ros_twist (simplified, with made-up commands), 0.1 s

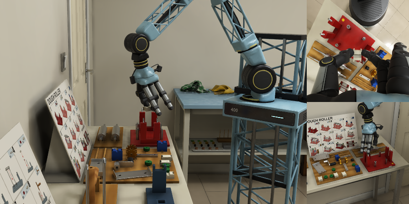R 499 -305 1032, -25 7 -97, 27 96 0, 20, tips 0 -23 175, 30 108 170, 0 19 178, -30 103 173. Base. Camera 1805 712 1404, -78 -59 -21, -61 79 2

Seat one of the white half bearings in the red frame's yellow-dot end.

twist: {linear: {x: -0.163, y: -0.124, z: 0.020}, angular: {x: 0.01, y: 0.03, z: -1.08}}
gripper: {position: 0.005}
thumb: {thumb_x: 0.000, thumb_y: 0.000, thumb_z: 0.000}
index: {index_x: 0.000, index_y: 0.000, index_z: 0.000}
middle: {middle_x: 0.000, middle_y: 0.000, middle_z: 0.000}
ring: {ring_x: 0.000, ring_y: 0.000, ring_z: 0.000}
cmd_vel: {linear: {x: 0.000, y: 0.000}, angular: {z: 0.00}}
